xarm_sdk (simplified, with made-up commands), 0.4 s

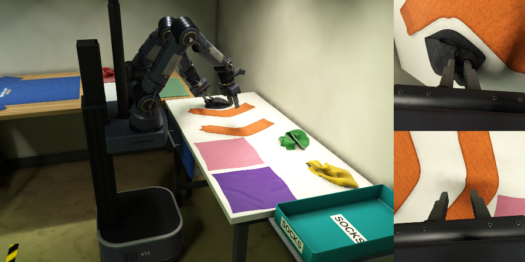R 505 -140 932, 33 9 -94, 25 -97 0, 39. L 474 162 849, 59 0 -81, -81 0 -59, 16. Base. Camera -124 -1621 1568, 25 86 -44, 96 -28 1
right.set_servo_cartesian([504.6, -140.4, 932.0, -179.7, -20.2, 14.6])
right.set_gripper_position(302)
left.set_servo_cartesian([473.6, 162.0, 848.8, -144.1, -0.1, -90.3])
left.set_gripper_position(120)
base.move(0.0, 0.0, 0.0)

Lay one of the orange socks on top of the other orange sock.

right.set_servo_cartesian([504.7, -140.4, 932.0, -179.7, -20.2, 14.6])
left.set_servo_cartesian([453.8, 162.1, 847.7, -144.1, -0.1, -90.4])
base.move(0.1, 0.2, 0.0)
